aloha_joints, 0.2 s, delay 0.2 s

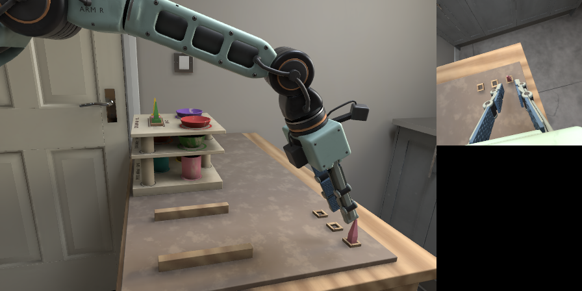R joints 13 54 0 55 7 42 -13, 803 -153 102, 49 -3 -87, -6 -100 0, 31. Torso joints 328. Base. Camera 434 -541 366, 29 91 -30, 95 -30 2
[0.223, 0.935, -0.002, 0.967, 0.122, 0.737, -0.228, 0.22, 0.328, 0.000, 0.000, 0.000]

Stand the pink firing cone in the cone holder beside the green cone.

[0.219, 0.956, -0.002, 0.953, 0.121, 0.722, -0.225, 0.22, 0.328, 0.000, 0.000, 0.000]
